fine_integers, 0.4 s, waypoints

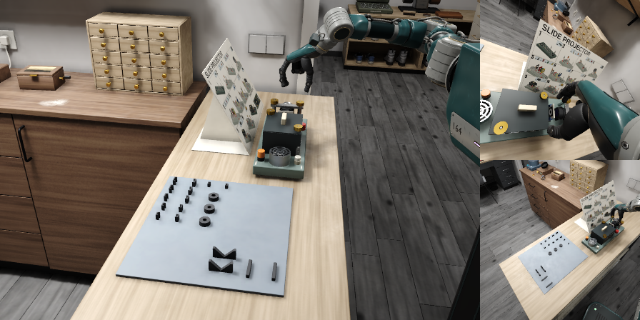R 340 -507 223, 2 0 -100, 74 -67 1, 60, tips 15 9 125, 24 84 125, 6 84 125, -10 41 66, -21 39 60. Base. Camera 672 781 695, -11 -87 -49, -99 12 2
33980,-50719,22344,28688,12735,285,5990,1501,918,12467,2377,8413,12528,598,8402,12546,-1000,4073,6583,-2111,3940,5980,0,0,0

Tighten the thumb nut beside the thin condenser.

30249,-44354,27245,26596,16613,336,6016,1506,877,12482,2374,8419,12525,595,8419,12548,-1002,4071,6539,-2170,3949,5939,-10,2,1
